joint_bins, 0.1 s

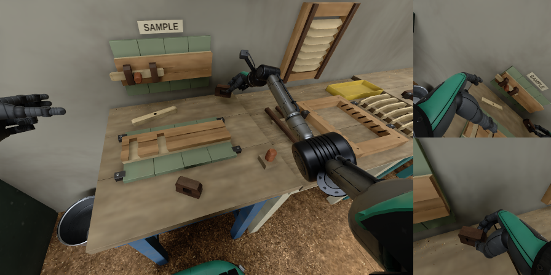R joints 56 25 -12 53 39 -51 37, 750 -329 86, 35 54 -77, 84 -54 0, 20, tips 15 30 124, 24 65 125, 6 65 125, -10 41 58, -21 40 52. L joints 7 46 9 133 45 -57 101, 516 219 247, 52 -80 -31, -79 -58 19, 96, tips 15 12 123, 24 -105 124, 6 -106 125, -10 -40 66, -22 -39 60. Torso joints 258. Base. Head -17 40. Camera 129 -24 472, 66 -22 -72, -28 -96 3

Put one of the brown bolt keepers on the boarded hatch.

120 136 127 149 131 120 139 15 128 128 128 128 128 128 128 128 128 128 128 128 128 128 128 128 128 128 128 128 128 128 255 128 128 128 128 128 128 128 128 128 128 128 128 128 128 128 128 128 128 128 128 128
